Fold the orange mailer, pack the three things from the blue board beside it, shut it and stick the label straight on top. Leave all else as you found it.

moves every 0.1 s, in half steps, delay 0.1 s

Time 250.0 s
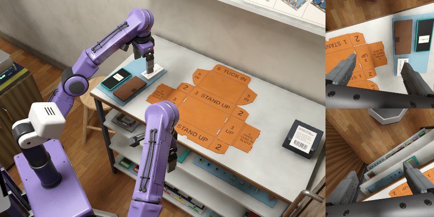C551 R499725379500600500449500586094e480707306 L481724490500600500449500586094e418713456

R499448501e500448500 L500448500e500450500
R499450501e501450499 L500450500e499448499
R500448500e500448500 L500448500e503450500
R500450500e501450499 L500450500e499448499
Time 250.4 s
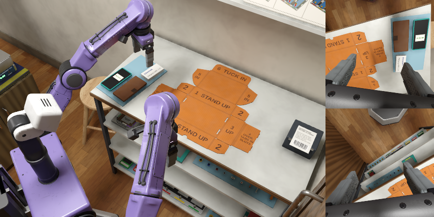C551 R499716379500600500449500586094e480698307 L481715490500600500449500586094e418704456

R500448500e500448500 L500448500e500450500
R500448500e500448500 L500448500e500450500
R499448499e500448500 L500448500e501450501
R499450499e501450499 L500450500e500448500
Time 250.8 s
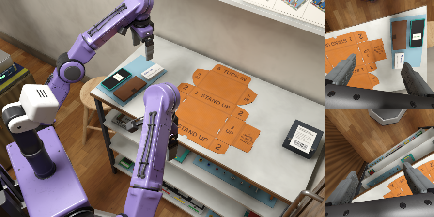C551 R499707379500600500449500586094e480689307 L481706490500600500449500586094e418695456

R500452500e501450499 L500452500e497446500
R500450500e501450499 L500450500e497446500
R500448500e500448500 L500448500e500448500
R500448500e500448500 L500446500e500448500
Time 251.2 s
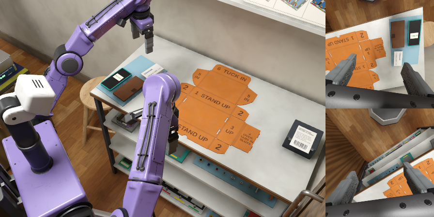C551 R499698379500600500449500586094e480680306 L481698490500600500449500586094e417686456

R500450500e501448499 L500448500e499446499
R500454500e504452496 L500454500e490440498
R500464500e507458496 L500464500e485440498
R500476500e507472496 L500476500e489458500
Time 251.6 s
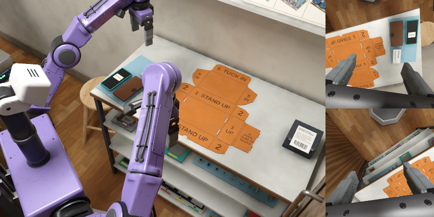C551 R499689379500600500449500586094e480671306 L481689490500600500449500586094e417676456

hold
hold
hold
B502500501
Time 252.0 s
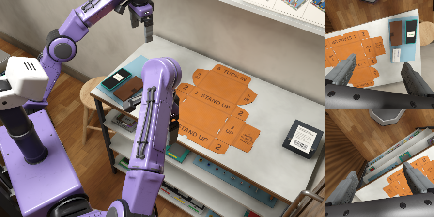C551 R499686379500600500449500586094e481668306 L481686490500600500449500586094e416671456

B510500507
R500498500 B525500517
L504502504 B541501527
L508508512 B552502534
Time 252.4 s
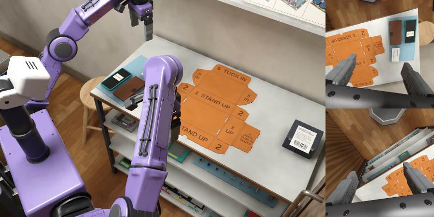C551 R501686382501600501447500585094e486668310 L481685493501600501447500585094e418671458

B554502535
B548501530
B536501522
B519500513
